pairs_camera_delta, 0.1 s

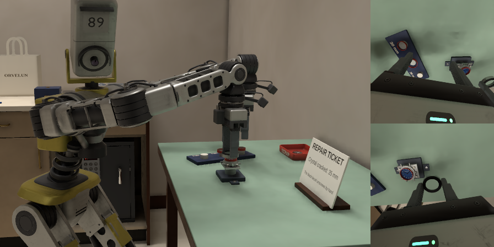R 121 73 1259, -1 98 20, 27 19 -94, 45. L 184 26 1453, -1 98 19, -10 19 -98, 94. Base. Camera 419, 1 -98 -20

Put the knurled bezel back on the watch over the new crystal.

R: position x=+6 y=-6 z=+48 rotation rx=+0.1 ry=-5.9 rz=-1.2 grip=-10 | L: position x=+21 y=-9 z=+46 rotation rx=+0.5 ry=-0.1 rz=+0.5 grip=+12 | base forward=+0 left=+0 turn_left=+0.0
